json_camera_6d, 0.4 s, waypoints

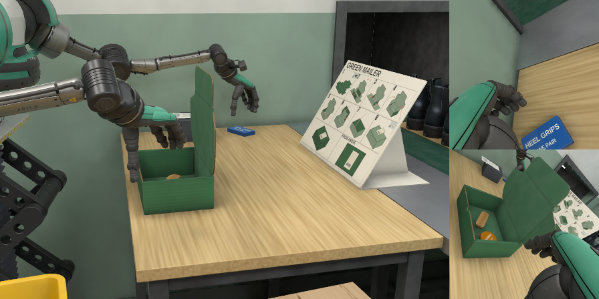R -135 17 953, 10 85 51, 41 -50 76, 96, tips 15 -12 123, 21 106 124, 4 107 125, -13 107 121, -27 101 104. L 67 -134 1758, -1 96 29, -78 18 -60, 76, tips 14 -1 125, 21 -92 126, 4 -92 126, -13 -93 121, -27 -92 108. Base. Camera 1211, 0 -96 -29
{"right": {"position": [-0.135, 0.017, 0.953], "rotation": [-0.906, -0.130, 0.402, 0.410, -0.503, 0.761], "gripper": 0.096, "thumb": [0.015, -0.012, 0.123], "index": [0.021, 0.106, 0.124], "middle": [0.004, 0.107, 0.125], "ring": [-0.013, 0.107, 0.121], "little": [-0.027, 0.101, 0.104]}, "left": {"position": [0.067, -0.134, 1.758], "rotation": [0.629, 0.234, -0.742, -0.777, 0.179, -0.603], "gripper": 0.076, "thumb": [0.014, -0.001, 0.125], "index": [0.021, -0.092, 0.126], "middle": [0.004, -0.092, 0.126], "ring": [-0.013, -0.093, 0.121], "little": [-0.027, -0.092, 0.108]}, "base": [0.000, 0.000, 0.000]}

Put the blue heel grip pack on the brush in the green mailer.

{"right": {"position": [-0.135, 0.017, 0.953], "rotation": [-0.906, -0.130, 0.402, 0.410, -0.503, 0.761], "gripper": 0.096, "thumb": [0.015, -0.012, 0.123], "index": [0.021, 0.107, 0.124], "middle": [0.004, 0.107, 0.125], "ring": [-0.013, 0.107, 0.121], "little": [-0.028, 0.104, 0.102]}, "left": {"position": [0.064, -0.075, 1.776], "rotation": [0.629, 0.235, -0.741, -0.778, 0.178, -0.603], "gripper": 0.068, "thumb": [0.015, -0.006, 0.124], "index": [0.021, -0.086, 0.126], "middle": [0.004, -0.087, 0.126], "ring": [-0.013, -0.088, 0.121], "little": [-0.027, -0.090, 0.109]}, "base": [0.000, 0.000, 0.000]}
